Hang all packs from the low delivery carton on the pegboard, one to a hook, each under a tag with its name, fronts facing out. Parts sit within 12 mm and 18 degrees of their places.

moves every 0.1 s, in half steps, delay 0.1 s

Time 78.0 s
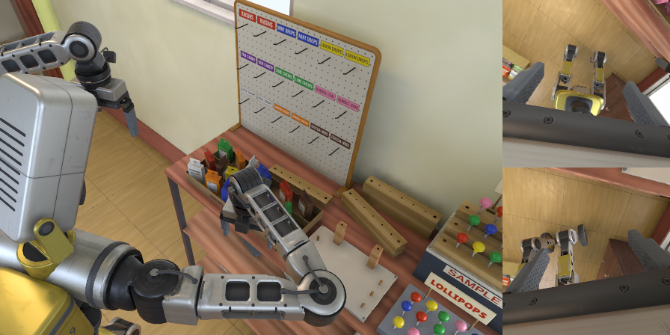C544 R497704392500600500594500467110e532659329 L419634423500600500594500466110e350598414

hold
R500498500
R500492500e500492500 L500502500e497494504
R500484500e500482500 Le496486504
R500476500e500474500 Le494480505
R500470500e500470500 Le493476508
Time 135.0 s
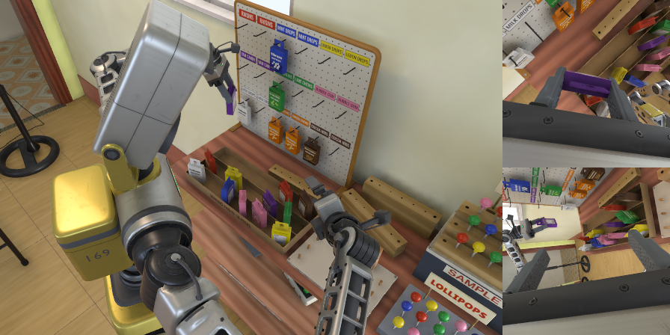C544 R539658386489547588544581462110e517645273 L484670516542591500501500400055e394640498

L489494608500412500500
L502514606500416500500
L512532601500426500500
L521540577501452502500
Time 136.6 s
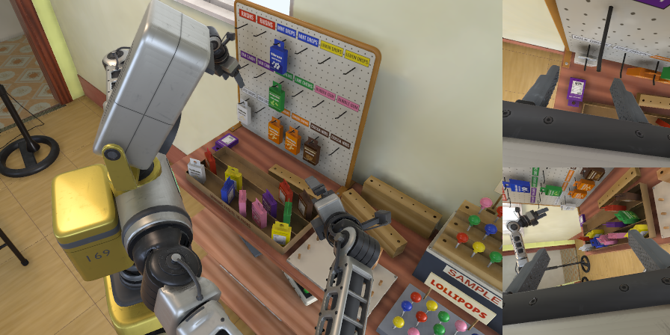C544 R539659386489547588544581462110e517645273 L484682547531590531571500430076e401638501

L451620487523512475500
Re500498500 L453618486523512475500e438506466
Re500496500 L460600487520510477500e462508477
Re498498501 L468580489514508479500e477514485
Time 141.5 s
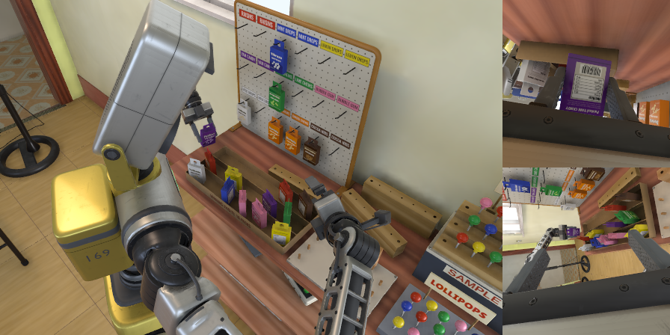C544 R539658386489547588544581462110e517644273 L459728524541565436585499553055e415653503

L502522499483480488500
L500530500484480490500
L499524498490488494500
L502510499496496497500
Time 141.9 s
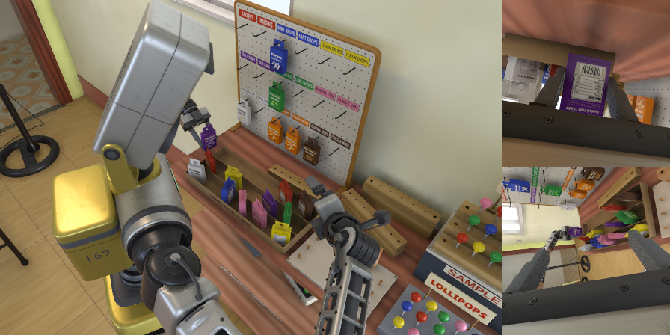C544 R539658386489547588544581462110e517644273 L459733523555553435576500565055e417665500

hold
hold
L500510500
L500522500503500501500
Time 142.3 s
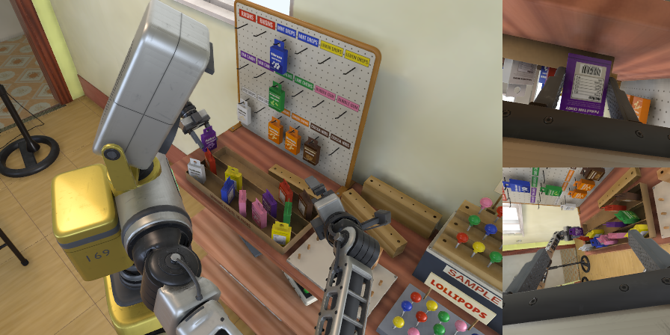C544 R539659386489547588544581462110e517644273 L459734523555552435576500565055e417666499

L500526500
L500524500501500502517
L502516499
L502506499500500500500
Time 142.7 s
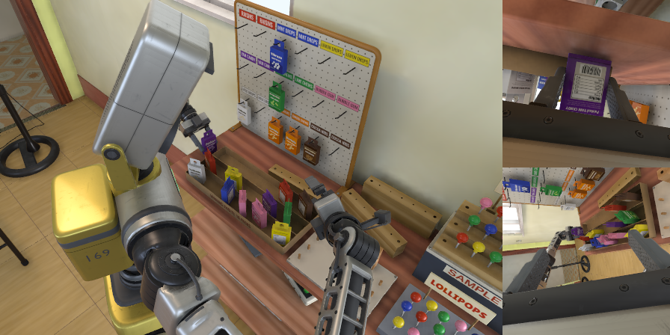C544 R539659386489547588544581462110e517644273 L459739523555554436576500565072e425673496

hold
hold
hold
L496500502505500506504e448470512
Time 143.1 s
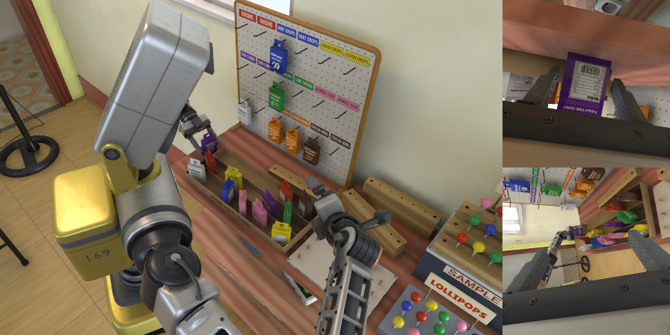C544 R539658386489547588544581462110e517644273 L459739523555553436576500565072e425674496

L496496502512500510500
L500488504517500512500
L500494500521500519500
L499496503529500528500
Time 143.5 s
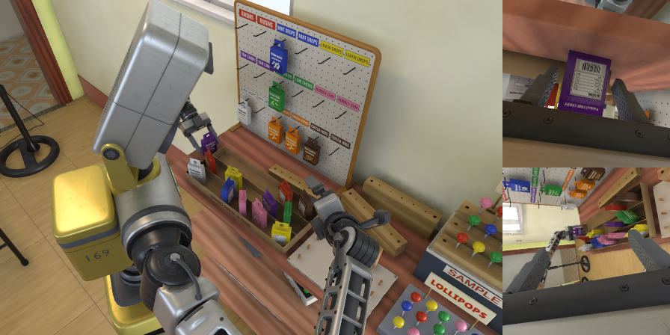C544 R539658386489547588544581462110e517644273 L459739524551563441576500565076e413665499

L495496503536500531500
L495494503542500535500
L495494503548500543500
L496492502552500546500
